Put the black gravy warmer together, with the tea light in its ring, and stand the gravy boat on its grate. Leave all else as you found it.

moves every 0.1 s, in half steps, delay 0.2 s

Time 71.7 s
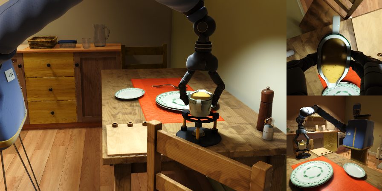C517 R552589533500600496402500522076t500448676i515546678m485547678e475473461

hold
hold
hold
hold
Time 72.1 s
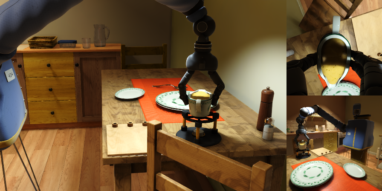C517 R552589534500600496402501522076t500448676i515546678m485547678e475473461

hold
hold
hold
hold
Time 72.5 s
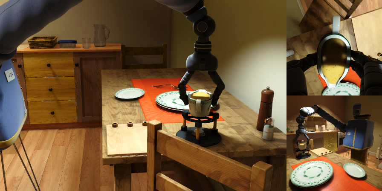C517 R552589534500600496402501522076t500448676i515546678m485547678e475473461

hold
R497494500
R497498500
R497502500499500501500
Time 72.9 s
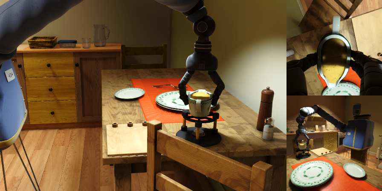C517 R552589534500600496402501522076t500448676i515546678m485547678e475473461

R497502500
R499502501
R499504501
R497504500
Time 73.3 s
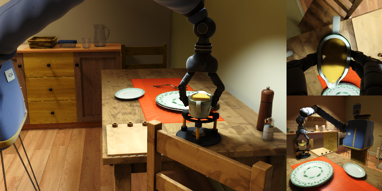C517 R552590533499600495402500522076t500448676i515546678m485547678e476473462

R497504500
R497508503
R499492501
hold
